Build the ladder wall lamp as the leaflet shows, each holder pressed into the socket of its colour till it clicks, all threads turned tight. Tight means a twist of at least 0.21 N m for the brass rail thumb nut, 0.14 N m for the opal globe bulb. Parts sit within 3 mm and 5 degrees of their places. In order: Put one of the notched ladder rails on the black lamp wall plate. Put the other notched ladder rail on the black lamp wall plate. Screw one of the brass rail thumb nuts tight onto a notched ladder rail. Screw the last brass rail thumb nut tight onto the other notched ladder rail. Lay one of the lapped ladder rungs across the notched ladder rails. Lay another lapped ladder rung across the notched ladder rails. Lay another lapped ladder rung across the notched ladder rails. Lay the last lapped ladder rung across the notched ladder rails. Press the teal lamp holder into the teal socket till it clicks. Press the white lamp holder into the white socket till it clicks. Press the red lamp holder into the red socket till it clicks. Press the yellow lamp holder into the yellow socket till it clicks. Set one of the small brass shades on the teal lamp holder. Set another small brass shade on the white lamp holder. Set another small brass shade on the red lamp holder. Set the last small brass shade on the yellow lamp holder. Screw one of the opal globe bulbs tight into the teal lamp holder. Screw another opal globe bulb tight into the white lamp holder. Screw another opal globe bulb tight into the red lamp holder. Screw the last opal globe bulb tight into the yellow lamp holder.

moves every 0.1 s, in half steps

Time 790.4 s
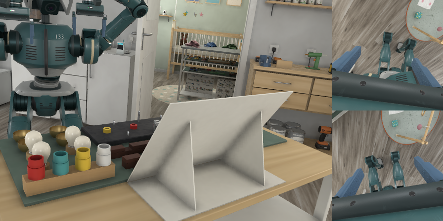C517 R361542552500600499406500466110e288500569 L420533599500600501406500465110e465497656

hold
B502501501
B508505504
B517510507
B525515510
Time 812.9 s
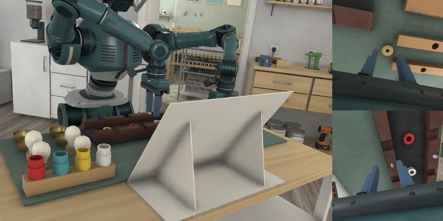C517 R496583506501600500443501582038e427498494 L561599537500600501586499551041e569519606

R452456419e433490484 L500522500
R450474412e437502482
R446486407e440510481
R446492407e446514483
R447492408e446528479
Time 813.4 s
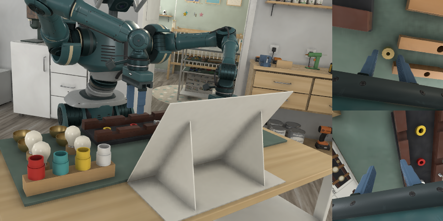C517 R482575482501600500443501582054e410498489 L561602537500600501586500551041e569520606

R446494407e447536477
R446496407
R446494407
R446494410 L500500500
R446494407
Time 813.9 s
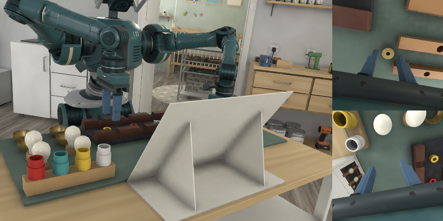C517 R467573457500600500443501582054e398506485 L561602537500600501586500551041e569520606

R446494407e485532487
R447496408
R447498408
R447500408
R450506412
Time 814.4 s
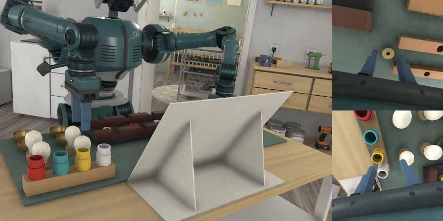C517 R452572432500600500443500582054e397513483 L561602537500600501586500551041e569520606

R454516420
R472530450
R491536479
R500524493
R501508498
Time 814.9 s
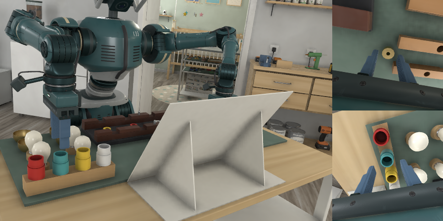C517 R445579420500600500443500582054e401520481 L561602537500600501586500551041e569520606

hold
hold
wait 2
L499512502
L499524502
L500526503
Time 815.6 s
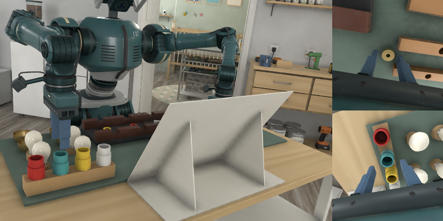C517 R446579420500600499443501582054e401520481 L561605537500600501586500551041e569521606

L500520503
L499512502
hold
hold
L500500500500500500460
hold
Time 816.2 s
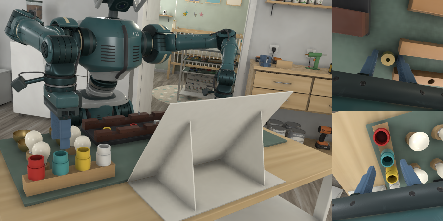C517 R446579420500600499443501582054e401520481 L561607537500600501586500551039e569523605

hold
hold
hold
hold
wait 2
L498468499
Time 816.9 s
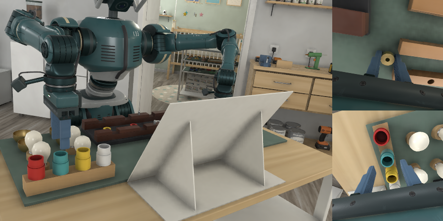C517 R446579420500600499443501582054e401520481 L560607537500600501586500551027e569523605

L493434500500498500500
L483412500500492500500
L472410502501488498500
L454414499500480500500e486452502
L434428500502472501500
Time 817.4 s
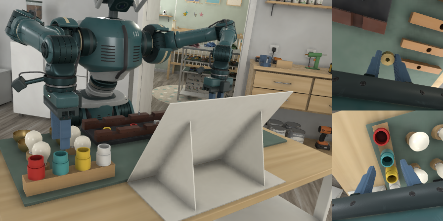C517 R446579420500600499443500582054e401520481 L552584537500600500579500561027e567513609

L415450498502464501500
L404476497500460500500
L399494497500458500500
L399502497500456500500
L396506497499456502500
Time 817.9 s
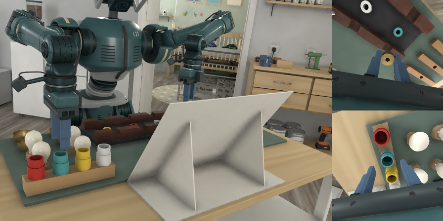C517 R446579420500600499443500582054e401520481 L526580536501600501550499587027e562504600

L399508497499456502500
L399508497500456503500e457470443
L396508497502454501500
L396508497500454500500
L398512498499456502500
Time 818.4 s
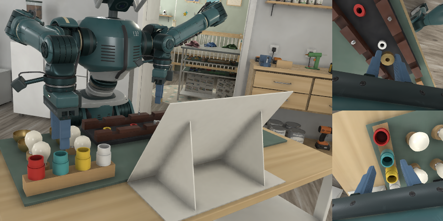C517 R446579420500600499443500582054e401519481 L498582536501600501511499599027e549497584

L404520497499458502500
L415530498500464500500
L447536499500476500500
L480536500
L497522500
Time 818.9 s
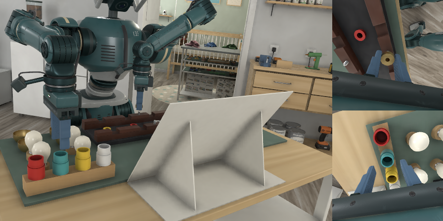C517 R446579420500600499443500582054e401519481 L483590535501600501488499599027e536496571

L500508500
hold
hold
L503502500
L504506501
L504510501
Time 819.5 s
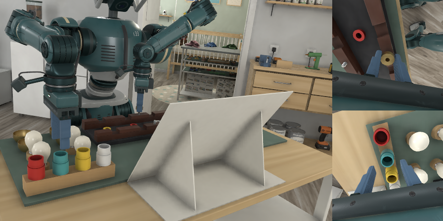C517 R446579420500600499443501582054e401519481 L484592536501600501488499599027e536496571

L502512501
L500512500
L500514500
hold
L500504500500508500500
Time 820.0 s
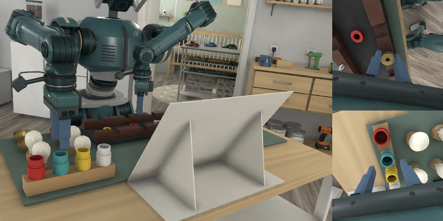C517 R446579420500600499443501582054e401519481 L484594536500600501489500599027e536498570

L500502500500548500500
L500502500500590500500
L500502500500612500500
L500502500500618500500
L502502501500616500500
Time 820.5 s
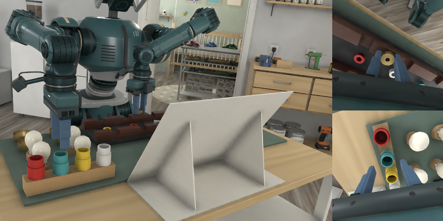C517 R446579420500600499443501582054e401519481 L484594536500600500570500572027e540503570

L502502501500616500500e514522500
L502502501500618500500
L501502498500616500500
L501502498500618500500
L503502500500618500500e510518500
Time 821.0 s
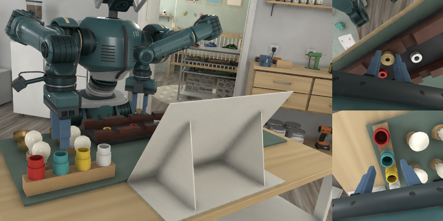C517 R446579420500600499443501582054e401520481 L484594536500600500596500471027e544510569

L503502500500616500500
L503502500500618500500
L501502498500616500500
L501502498500614500500
L501502498500618500500e503510500
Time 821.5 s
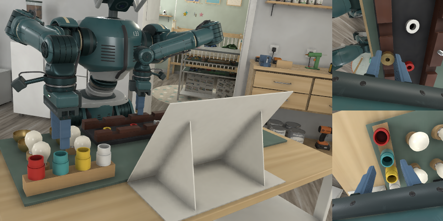C517 R446579420500600499443501582054e401519481 L484594536500600501519501402027e546515569

L501502498500618500500
L501502498500618500500
L501502498500618500500
L501502498500614500500
L501502498500616500500e503510500
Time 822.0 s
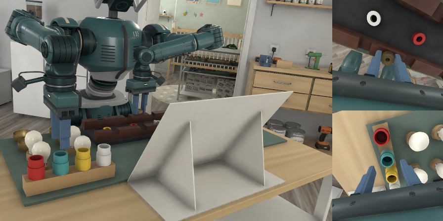C517 R446579420500600499443501582054e401520481 L484594536500600501422501438027e548519569

L501502498500616500500
L501502498500618500500
L501502498500616500500
L500502500500614500500e503508500
L500502500500616500500
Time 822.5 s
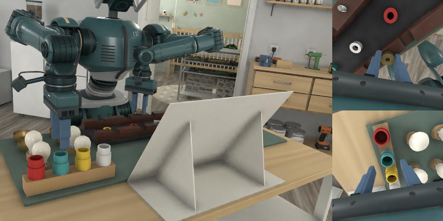C517 R446579420500600499443501582054e401520481 L484594536500600501409500541027e548522569

L500502500500610500500
L500502500500566500500
L500500500500526500500
hold
hold
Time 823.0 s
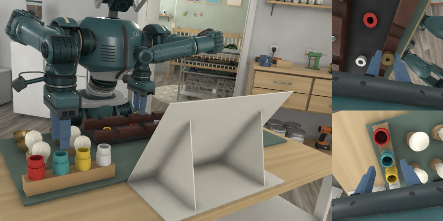C517 R446579420500600499443501582054e401519481 L483594536500600501433500574027e549523569

L500502500500498500510
L500502500500498500509
hold
hold
L500498500500494500500
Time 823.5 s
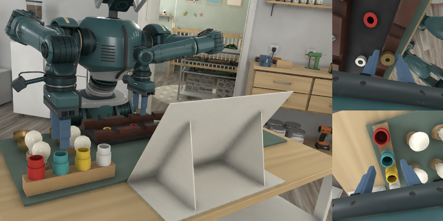C517 R446579420500600499443501582054e401519481 L484594536500600501432500574036e549523569

L500498500500454500500e497488500
L500498500500410500500
L500498500500390500500
L500500500500388500500
L500500500500388500500
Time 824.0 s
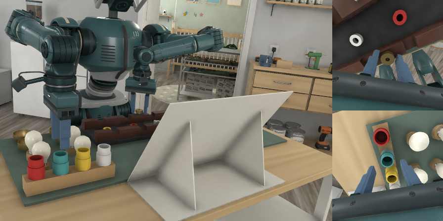C517 R446579420500600499443501582054e401520481 L484594536500600501400500496036e548521569

L500500500500388500500e499488502
L500500500500390500500
L500500500500388500500
L500500500500388500500e494482501
L500500500498386499500
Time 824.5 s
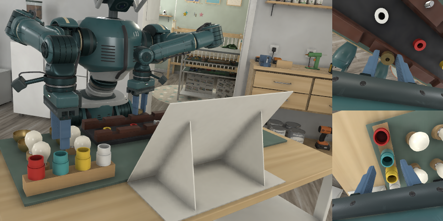C517 R446579420500600499443500582054e401520481 L484594535500600501454501411036e547518569

L500500500498386499500
L500500500499388502500
L500500500499390502500
L500500500500386500500
L500500500500388500500e493482500
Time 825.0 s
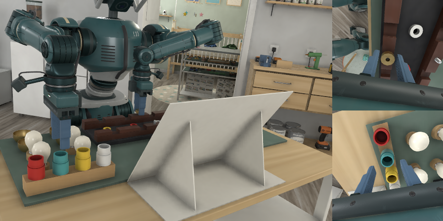C517 R446579420500600499443501582054e401520481 L484594536500600500554500416036e546514569

L501500498500388500500
L500500500500386500500
L500500500500388500500e490478500
L500498500500388500500
L500500500500388500500
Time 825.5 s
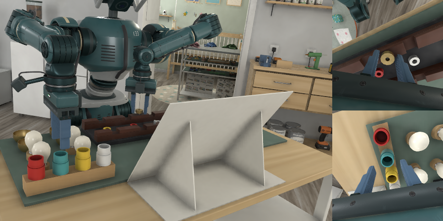C517 R446579420500600499443501582054e401519481 L484594535500600501600500507036e543509569

L500500500500386500500
L500500500500388500500e484476501
L500500500500388500500
L500500500500388500500
L500500500500388500500
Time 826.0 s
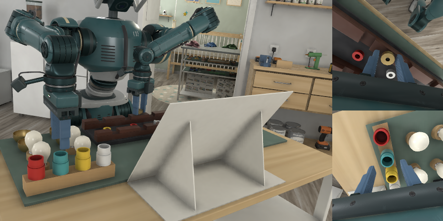C517 R446579420500600499443500582054e401520481 L484594535500600501543499590036e540503570

L500500500500396500479
L499500502500436500500
L500500500500476500500
hold
L500500500500508500500
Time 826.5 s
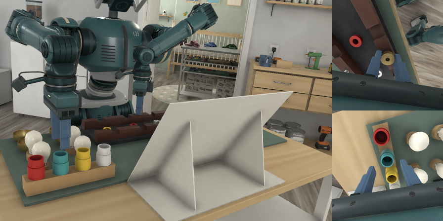C517 R446579420500600499443501582054e401520481 L484594536500600501505499600027e538500570

L500500500500550500500
L500500500500592500500e513518499
L500500500500612500500
L500500500500614500500
L500500500500614500500
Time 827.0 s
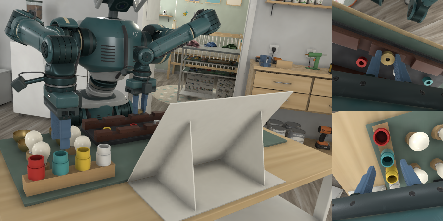C517 R446579420500600499443501582054e401520481 L484594536500600501581499559027e541505570

L500500500500614500500
L500500500500614500500e510518500
L500500500500616500500
L500500500500614500500
L500500500500616500500
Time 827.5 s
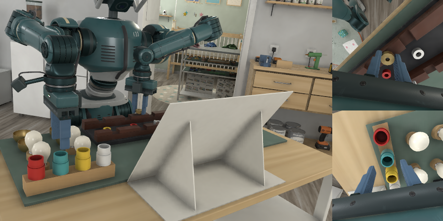C517 R446579420500600499443501582054e401520481 L484594536500600500590500457027e544511569

L500500500500614500500e506514499
L500500500500614500500
L500500500500614500500
L500500500500616500500
L500500500500614500500e506514499
